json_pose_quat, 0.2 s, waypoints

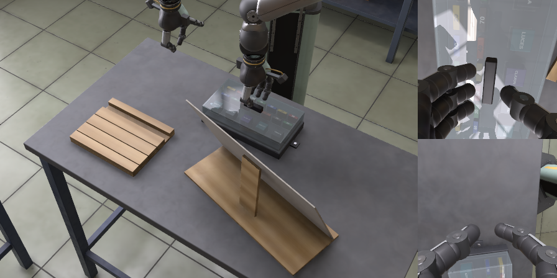R 284 -345 1031, -9 4 -100, -88 47 10, 15, tips 0 -17 145, 23 102 129, 0 15 146, -23 103 129. L 436 -98 976, -6 5 -100, 88 -46 -8, 26, tips 0 23 145, 23 -21 146, 0 -21 146, -23 -21 147. Base. Camera 1553 -99 2075, -65 -8 -76, -11 99 -1
{"right": {"position": [0.284, -0.345, 1.031], "rotation": [0.029, 0.514, -0.856, -0.039], "gripper": 0.015, "thumb": [0.000, -0.017, 0.145], "index": [0.023, 0.102, 0.129], "middle": [0.000, 0.015, 0.146], "ring": [-0.023, 0.103, 0.129]}, "left": {"position": [0.436, -0.098, 0.976], "rotation": [0.038, -0.854, -0.518, 0.012], "gripper": 0.026, "thumb": [0.000, 0.023, 0.145], "index": [0.023, -0.021, 0.146], "middle": [0.000, -0.021, 0.146], "ring": [-0.023, -0.021, 0.147]}, "base": [0.000, 0.000, 0.000]}

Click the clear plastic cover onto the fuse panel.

{"right": {"position": [0.284, -0.346, 1.031], "rotation": [0.029, 0.514, -0.856, -0.038], "thumb": [0.000, -0.018, 0.145], "ring": [-0.023, 0.102, 0.129]}, "left": {"position": [0.435, -0.099, 1.012], "rotation": [0.039, -0.855, -0.518, 0.012], "gripper": 0.027, "thumb": [0.000, 0.024, 0.145], "ring": [-0.023, -0.021, 0.146]}}
